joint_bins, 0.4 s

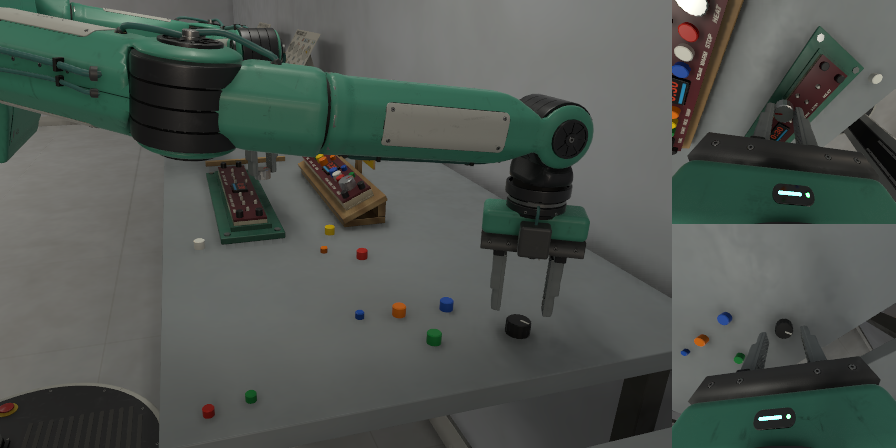R joints 80 41 -85 39 -94 83 -60, 754 -528 843, 0 0 -100, 85 -52 0, 48. L joints 80 14 -85 99 80 -94 18, 518 -40 895, 0 1 -100, -91 -40 -1, 29. Torso joints 592. Base. Camera 374 -1029 1179, 26 89 -37, 96 -28 0

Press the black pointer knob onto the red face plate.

128 128 128 128 128 128 128 111 129 114 125 128 129 130 85 40 128 128 128 128
